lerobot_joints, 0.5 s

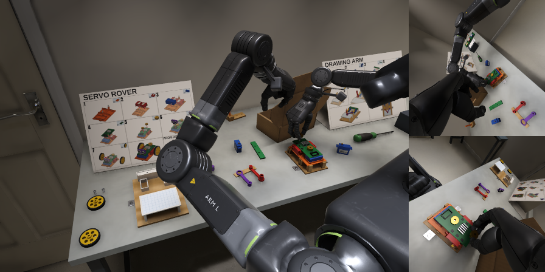R joints 113 61 -109 91 122 -71 -62, 481 -305 89, -2 -17 -99, 9 98 -17, 12, tips 15 31 124, 25 59 126, 6 59 125, -10 43 56, -22 42 51. L joints 96 6 -48 89 89 -91 -29, 438 -91 301, 29 -8 -95, 26 97 0, 22, tips 15 -21 124, 16 -72 125, 6 -44 74, -10 -40 66, -22 -39 59. Torso joints 225. Base. Camera -22 424 667, 70 -42 -57, -54 -84 -4
{"right_j1.pos": 112.6, "right_j2.pos": 60.6, "right_j3.pos": -109.5, "right_j4.pos": 90.5, "right_j5.pos": 121.9, "right_j6.pos": -70.8, "right_j7.pos": -61.8, "right_grip.pos": 13, "right_thumb_x.pos": 15.0, "right_thumb_y.pos": 31.2, "right_thumb_z.pos": 124.1, "right_index_x.pos": 24.8, "right_index_y.pos": 58.8, "right_index_z.pos": 125.6, "right_middle_x.pos": 6.4, "right_middle_y.pos": 58.6, "right_middle_z.pos": 125.4, "right_ring_x.pos": -9.8, "right_ring_y.pos": 42.9, "right_ring_z.pos": 55.6, "right_little_x.pos": -21.7, "right_little_y.pos": 41.5, "right_little_z.pos": 51.2, "left_j1.pos": 95.8, "left_j2.pos": 6.4, "left_j3.pos": -48.3, "left_j4.pos": 88.9, "left_j5.pos": 89.5, "left_j6.pos": -91.0, "left_j7.pos": -28.9, "left_grip.pos": 23, "left_thumb_x.pos": 15.0, "left_thumb_y.pos": -21.0, "left_thumb_z.pos": 124.4, "left_index_x.pos": 15.5, "left_index_y.pos": -71.9, "left_index_z.pos": 125.1, "left_middle_x.pos": 6.4, "left_middle_y.pos": -43.7, "left_middle_z.pos": 73.9, "left_ring_x.pos": -10.2, "left_ring_y.pos": -40.1, "left_ring_z.pos": 66.0, "left_little_x.pos": -21.7, "left_little_y.pos": -39.0, "left_little_z.pos": 59.3, "t1.pos": 224.9, "forward.pos": 0.0, "left.pos": 0.0, "turn_left.pos": 0.0}

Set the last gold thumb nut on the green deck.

{"right_j1.pos": 113.5, "right_j2.pos": 59.8, "right_j3.pos": -111.6, "right_j4.pos": 91.0, "right_j5.pos": 121.2, "right_j6.pos": -69.8, "right_j7.pos": -61.2, "right_grip.pos": 0, "right_thumb_x.pos": 17.8, "right_thumb_y.pos": 50.3, "right_thumb_z.pos": 118.0, "right_index_x.pos": 22.0, "right_index_y.pos": 48.7, "right_index_z.pos": 121.9, "right_middle_x.pos": 5.9, "right_middle_y.pos": 49.6, "right_middle_z.pos": 121.3, "right_ring_x.pos": -9.9, "right_ring_y.pos": 43.1, "right_ring_z.pos": 55.2, "right_little_x.pos": -21.2, "right_little_y.pos": 41.1, "right_little_z.pos": 51.6, "left_j1.pos": 96.0, "left_j2.pos": 6.4, "left_j3.pos": -48.3, "left_j4.pos": 88.8, "left_j5.pos": 89.5, "left_j6.pos": -91.0, "left_j7.pos": -28.8, "left_grip.pos": 23, "left_thumb_x.pos": 15.1, "left_thumb_y.pos": -20.8, "left_thumb_z.pos": 124.4, "left_index_x.pos": 15.5, "left_index_y.pos": -71.1, "left_index_z.pos": 125.1, "left_middle_x.pos": 6.4, "left_middle_y.pos": -43.9, "left_middle_z.pos": 74.0, "left_ring_x.pos": -10.2, "left_ring_y.pos": -40.2, "left_ring_z.pos": 65.8, "left_little_x.pos": -21.5, "left_little_y.pos": -38.9, "left_little_z.pos": 59.2, "t1.pos": 224.0, "forward.pos": 0.0, "left.pos": 0.1, "turn_left.pos": 0.0}
